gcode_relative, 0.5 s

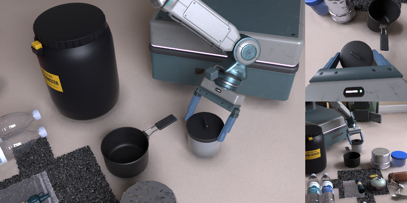R 454 4 90, 55 -28 -78, -45 -89 0, 100. Camera 1109 100 833, -67 -24 -70, -30 95 -5

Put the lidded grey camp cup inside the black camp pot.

G91 G1 X7.6 Y-14.4 Z50.1 A0.0 B0.0 C0.0 S90.0
